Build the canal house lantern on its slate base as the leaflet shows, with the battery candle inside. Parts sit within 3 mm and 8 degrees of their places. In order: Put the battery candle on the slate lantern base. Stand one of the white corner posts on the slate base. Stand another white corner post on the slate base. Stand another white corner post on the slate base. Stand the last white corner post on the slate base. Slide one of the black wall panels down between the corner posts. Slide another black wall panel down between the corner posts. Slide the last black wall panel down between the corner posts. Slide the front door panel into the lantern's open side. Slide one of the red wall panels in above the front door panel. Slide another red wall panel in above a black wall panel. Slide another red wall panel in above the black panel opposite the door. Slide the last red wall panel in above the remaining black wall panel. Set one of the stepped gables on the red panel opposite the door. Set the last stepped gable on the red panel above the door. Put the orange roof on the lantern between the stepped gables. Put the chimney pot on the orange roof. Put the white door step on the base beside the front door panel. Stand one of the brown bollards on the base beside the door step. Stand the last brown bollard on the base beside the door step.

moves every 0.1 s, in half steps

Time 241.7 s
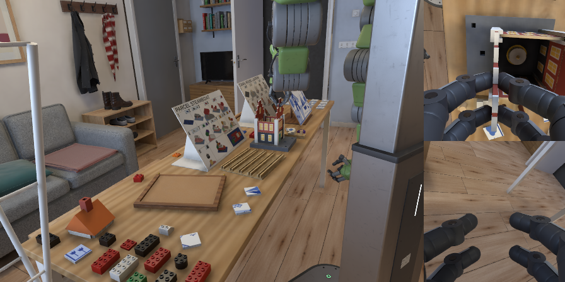C519 R639661568472542586568446549029t518477647i518522647m482522647r482478647e630566490 L574577584501600501412500547000t518507645i518493646m482493646r482507646e562530509

L499508498
hold
hold
L499498496
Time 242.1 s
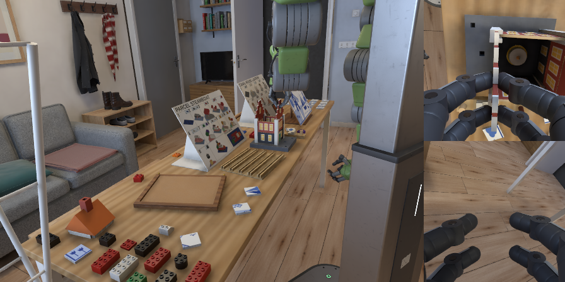C519 R639661568472542586568446549029t518477647i518522647m482522647r482478647e630566490 L574578584501600501412500547000t518507645i518493646m482493646r482507646e562531509

hold
hold
L499502496
L499504496
